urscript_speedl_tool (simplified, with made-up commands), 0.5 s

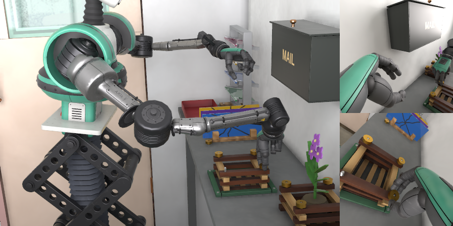R 257 555 1246, 0 100 0, 7 0 100, 19, tips 15 32 123, 24 66 126, 6 65 124, -10 41 58, -21 40 53. L 237 350 1589, 6 71 -71, -83 43 36, 32, tips 15 -23 124, 24 -71 125, 6 -70 125, -10 -40 66, -21 -39 59. Base. Camera 641, -1 29 96, 100 4 0

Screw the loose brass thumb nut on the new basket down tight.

right: speedl(in_tool([0.002, -0.001, -0.001, 0.00, 0.00, 0.52]), a=5)
right: rq_move(251)
right: set_thumb([0.003, 0.021, -0.009])
right: set_index([-0.001, -0.008, -0.003])
right: set_middle([-0.001, -0.012, -0.003])
right: set_ring([0.000, 0.002, -0.004])
right: set_little([-0.001, 0.003, -0.004])
left: speedl(in_tool([0.000, 0.000, 0.000, 0.00, 0.00, 0.00]), a=5)
left: rq_move(170)
left: set_thumb([0.000, 0.000, 0.000])
left: set_index([0.000, 0.000, 0.000])
left: set_middle([0.000, 0.000, 0.000])
left: set_ring([0.000, 0.000, 0.000])
left: set_little([0.000, 0.000, 0.000])
set_base([0.000, 0.000, 0.000])
